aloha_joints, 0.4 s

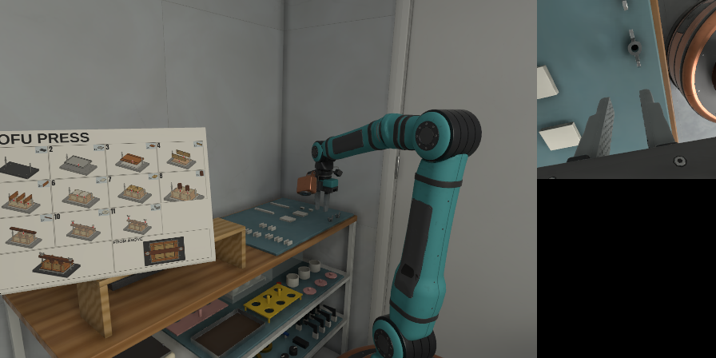R joints 19 -10 117 1 73 -117, 512 -157 74, 1 1 -100, -99 -12 -1, 28. Base. Camera -340 890 489, 73 -65 -22, -66 -75 1
[0.340, -0.182, 2.044, 0.013, 1.274, -2.039, 0.26, 0.000, 0.000, 0.000]

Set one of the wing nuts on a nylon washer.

[0.431, -0.169, 2.050, 0.000, 1.262, -2.134, 0.26, 0.000, 0.000, 0.000]
